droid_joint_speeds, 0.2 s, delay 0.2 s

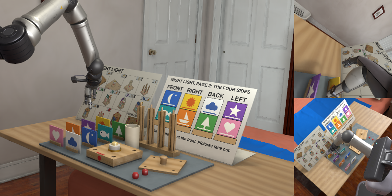R joints 128 9 -13 103 -83 30 44, 521 -207 138, 1 -1 -100, 85 53 0, 79, tips 13 -6 104, 20 85 105, 6 85 106, -8 34 55. Torso joints 824. Base. Camera -1076 -964 526, 94 29 -20, 31 -95 4

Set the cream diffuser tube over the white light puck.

[-0.17, 0.38, -0.51, -0.50, -0.77, 0.84, -0.21, 0.02, 0.000, 0.000, 0.000, 0.000, 0.000, 0.000, 0.000, 0.000, 0.000, 0.000, 0.000, 0.000, 0.000, 0.000, 0.000, 0.00]
